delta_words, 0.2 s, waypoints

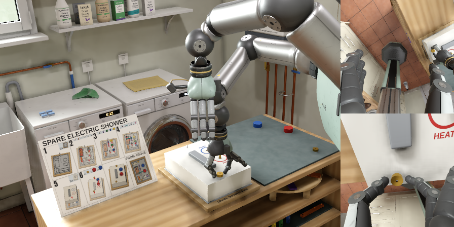R 138 784 1284, 0 100 -1, 88 0 48, 32, tips 0 -26 144, 23 101 131, 0 24 146, -23 101 130. L 64 464 1026, 0 100 0, 5 0 100, 126, tips 0 76 145, 23 -74 147, 0 -74 147, -23 -74 147. Base. Camera 903, -2 38 92, 100 6 0

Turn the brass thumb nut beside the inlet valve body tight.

R left 1 ccw 26 close 1t500501500i500503497m500499500r500502498 L right 0 tipaway 0 B500500500
